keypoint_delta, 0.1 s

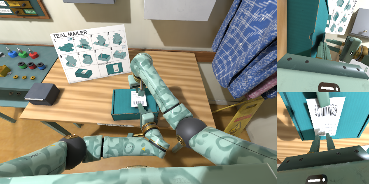R 9 540 398, -2 99 16, -97 2 -23, 22. L 8 549 303, -30 24 92, -1 -97 25, 0. Base. Camera 1455, 0 82 58, 100 0 0

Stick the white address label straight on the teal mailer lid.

R491523496499501500499501500 L500508498500505498500496500 B500500500
